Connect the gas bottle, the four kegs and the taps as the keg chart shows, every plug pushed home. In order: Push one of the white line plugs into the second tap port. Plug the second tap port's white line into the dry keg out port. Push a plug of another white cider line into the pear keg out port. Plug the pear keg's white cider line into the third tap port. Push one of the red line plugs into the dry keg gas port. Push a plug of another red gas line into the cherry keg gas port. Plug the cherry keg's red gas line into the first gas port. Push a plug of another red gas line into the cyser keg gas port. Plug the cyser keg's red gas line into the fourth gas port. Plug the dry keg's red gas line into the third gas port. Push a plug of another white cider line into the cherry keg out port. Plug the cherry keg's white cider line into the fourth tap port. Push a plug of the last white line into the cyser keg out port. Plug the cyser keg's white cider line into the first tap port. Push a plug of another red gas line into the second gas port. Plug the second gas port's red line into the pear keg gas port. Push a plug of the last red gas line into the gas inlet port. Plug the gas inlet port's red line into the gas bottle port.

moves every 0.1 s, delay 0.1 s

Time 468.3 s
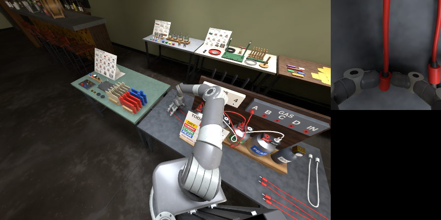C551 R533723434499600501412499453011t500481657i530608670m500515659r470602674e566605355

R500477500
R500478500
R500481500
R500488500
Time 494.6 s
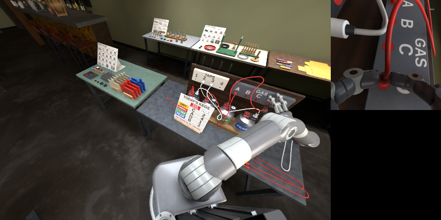C551 R687654384477503597489401501011t500480658i530596676m500514659r470595676e616604308

R502499505
R502499503
hold
hold
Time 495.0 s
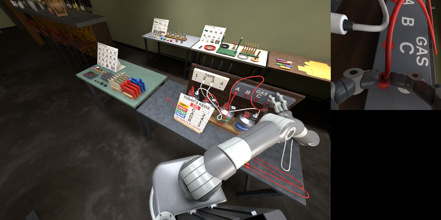C551 R688654385477503597489401501011t500480658i530596676m500514659r470595676e617605308

hold
R502499505
R503499507
R504499508
R504499509
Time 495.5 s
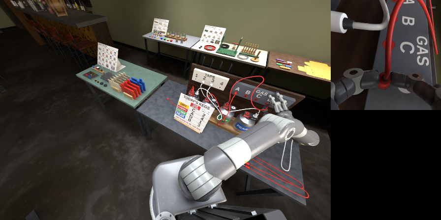C551 R688654386477503597489401501011t500480658i530596676m500514658r470595676e617606308

R504499509
R504499507
R504499508
hold
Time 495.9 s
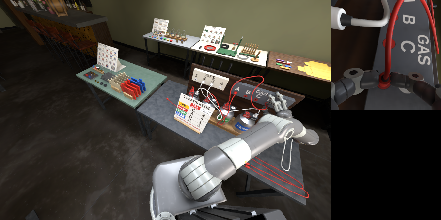C551 R689654387477503597489401501011t500480657i530596676m500514658r470595676e618607309

R502499505
R500499502
R500499501
hold
